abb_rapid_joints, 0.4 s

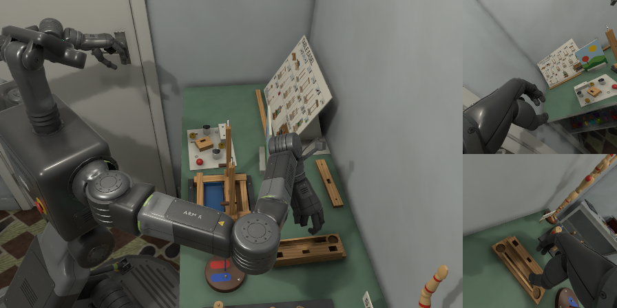R joints 90 67 -89 100 -119 115 -46, 428 -479 143, 3 -2 -100, -28 -96 1, 50, tips 15 14 124, 24 79 125, 6 79 125, -10 41 66, -21 39 60. L joints 81 107 -58 136 97 -40 11, 366 311 313, 38 -18 -91, -82 38 -42, 22, tips 15 -28 124, 24 -66 125, 6 -65 125, -10 -40 66, -21 -39 60. Torso joints 275. Base. Camera -154 -791 1021, 49 51 -71, 72 -69 0
T_ROB_R: MoveAbsJ [90.1,67.1,-89.1,99.7,-119.0,114.7,-46.0], vmax, fine, tool0;
T_ROB_R: g_MoveTo 49.8;
T_ROB_R: Set_thumb [15.2,14.5,124.3];
T_ROB_R: Set_index [23.6,79.3,125.4];
T_ROB_R: Set_middle [6.4,79.3,125.1];
T_ROB_R: Set_ring [-9.6,40.6,66.2];
T_ROB_R: Set_little [-21.4,39.1,59.5];
T_ROB_L: MoveAbsJ [81.1,106.6,-58.1,136.3,97.3,-39.8,11.2], vmax, fine, tool0;
T_ROB_L: g_MoveTo 22.2;
T_ROB_L: Set_thumb [14.9,-28.2,124.4];
T_ROB_L: Set_index [23.8,-65.7,125.3];
T_ROB_L: Set_middle [5.9,-65.2,125.0];
T_ROB_L: Set_ring [-10.3,-40.4,66.0];
T_ROB_L: Set_little [-21.2,-38.9,59.8];
Set_torso [274.9];
Set_base [0.0,0.0,0.0];

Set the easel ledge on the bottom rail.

T_ROB_R: MoveAbsJ [83.5,65.3,-89.4,87.6,-115.2,112.1,-36.7], vmax, fine, tool0;
T_ROB_R: g_MoveTo 50.3;
T_ROB_R: Set_thumb [14.5,14.1,124.7];
T_ROB_R: Set_index [23.6,80.2,125.4];
T_ROB_R: Set_middle [6.4,80.1,125.3];
T_ROB_R: Set_ring [-9.7,40.9,66.2];
T_ROB_R: Set_little [-20.9,39.1,60.0];
T_ROB_L: g_MoveTo 22.8;
T_ROB_L: Set_thumb [15.0,-28.0,124.4];
T_ROB_L: Set_index [24.0,-65.7,125.7];
T_ROB_L: Set_middle [5.8,-65.2,125.0];
T_ROB_L: Set_ring [-10.4,-40.0,65.6];
T_ROB_L: Set_little [-21.6,-39.0,59.4];
Set_base [-0.1,0.2,0.0];
